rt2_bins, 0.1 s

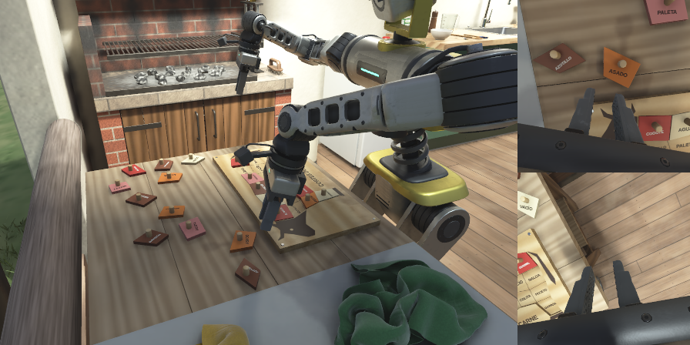R 315 -422 171, 24 -4 -97, -15 -99 0, 25. L 419 169 72, 27 -7 -96, -23 -97 0, 25. Base. Camera 613 746 498, -26 -84 -47, -95 30 0

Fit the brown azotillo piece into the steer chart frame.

0 128 128 128 128 128 128 196 137 140 128 128 130 131 198 128 128 128
